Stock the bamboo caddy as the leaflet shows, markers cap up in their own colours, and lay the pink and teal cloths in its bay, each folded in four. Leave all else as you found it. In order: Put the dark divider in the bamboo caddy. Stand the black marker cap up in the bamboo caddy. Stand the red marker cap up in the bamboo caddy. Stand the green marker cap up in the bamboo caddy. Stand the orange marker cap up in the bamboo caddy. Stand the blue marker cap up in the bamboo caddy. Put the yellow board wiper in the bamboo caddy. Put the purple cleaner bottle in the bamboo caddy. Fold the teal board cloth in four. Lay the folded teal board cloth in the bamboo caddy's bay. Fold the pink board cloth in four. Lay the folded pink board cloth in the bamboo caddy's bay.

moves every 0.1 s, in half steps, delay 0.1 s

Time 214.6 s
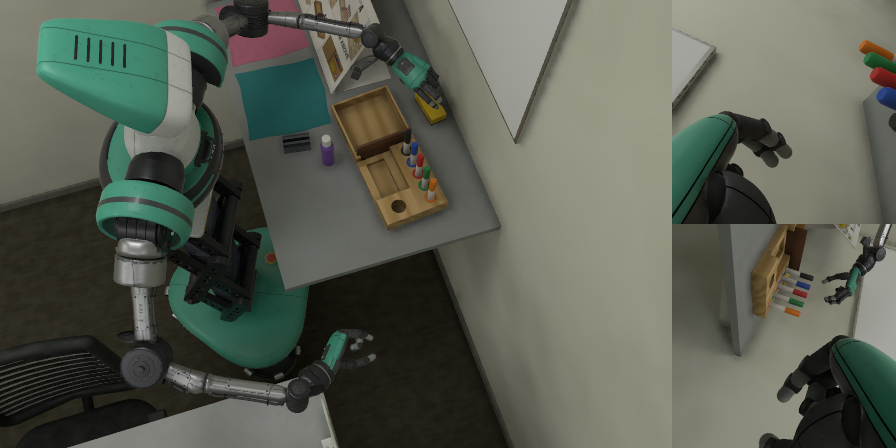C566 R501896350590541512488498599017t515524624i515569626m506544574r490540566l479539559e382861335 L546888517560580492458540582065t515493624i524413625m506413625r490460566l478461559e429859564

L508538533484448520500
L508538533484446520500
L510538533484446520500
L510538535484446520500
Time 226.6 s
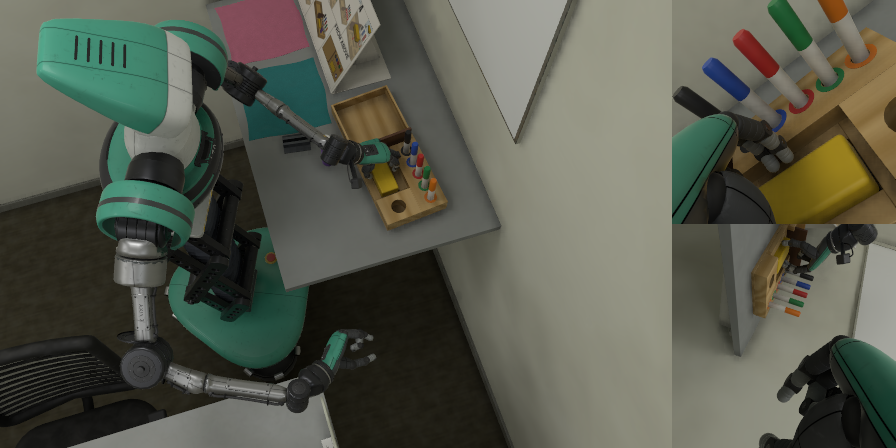C566 R501896350590541512488498599017t515524624i515569626m506544574r490540566l479539559e382861335 L514928483513599505407514465056t515490624i524418625m506418625r490457556l478458551e421888530

Lt500499500r500502506l501502505
Lr500501505l500500503
Lr500501505l500500503
Lr500500502
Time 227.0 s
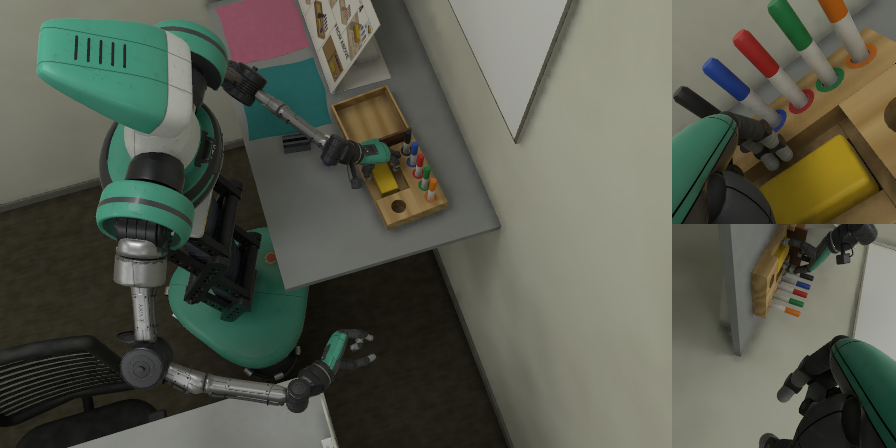C566 R501896350590541512488498599017t515524624i515569626m506544574r490540566l479539559e382861335 L514928483513599505407514465060t515491624i524416625m506416625r490460563l478461558e421888530

Lr500500501
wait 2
L500498500
L500496500
L500490500
L500484500
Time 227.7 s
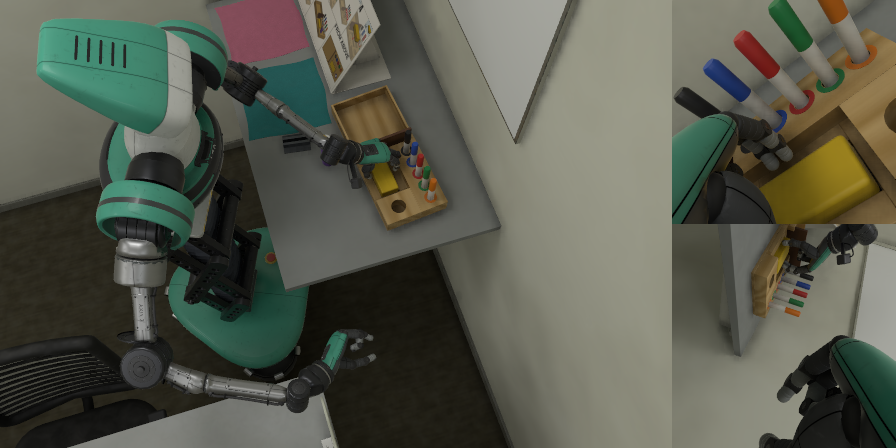C566 R501896350590541512488498599017t515524624i515569626m506544574r490540566l479539559e382861335 L514928483513599505407514465060t515491624i524416625m506416625r490460566l478461559e421888530

L500474500
L500466500
L496458502500504500500
L491450505502512500500
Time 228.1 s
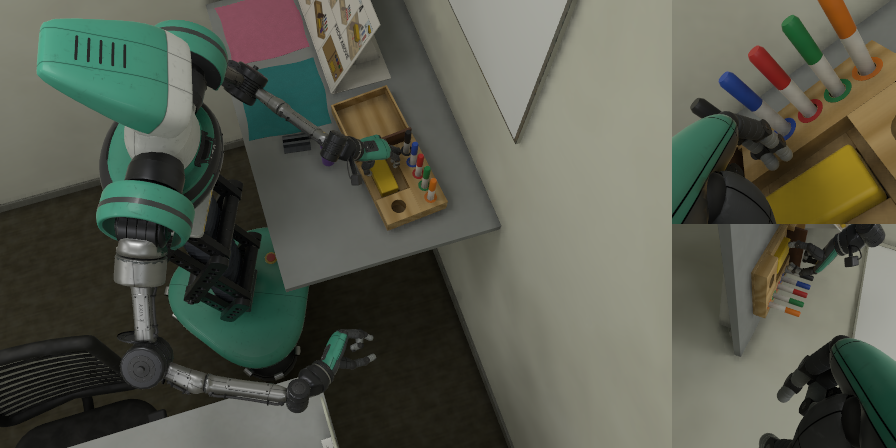C566 R501896350590541512488498599017t515524624i515569626m506544574r490540566l479539559e382861335 L514922483513599505407514465060t515491624i524416625m506416625r490460566l478461559e422888531

L483438510502522502500
L474426515502534504500
L463416522501544506500
L457410525501554506500e492452588
